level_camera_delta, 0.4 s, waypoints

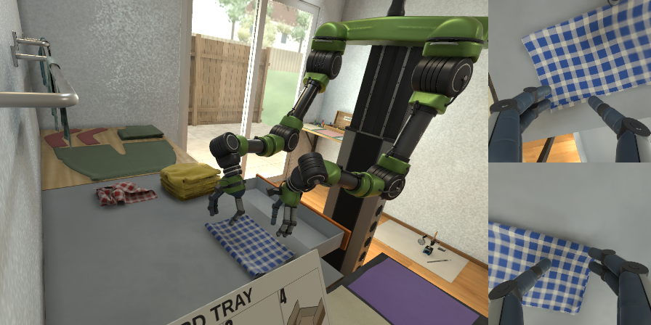R -12 480 727, -17 98 -9, -84 -10 53, 55, tips 0 -36 145, 12 35 147, -12 35 147. L 170 479 699, -17 97 -17, -25 12 96, 55, tips 0 37 145, 12 -35 146, -12 -35 147. Base. Camera 1382, 4 36 93, 99 -12 0

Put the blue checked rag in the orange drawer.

R524517464504545480501t500500500i500500500m500501500 L492518554518457494501t500500500i500500500m500500500
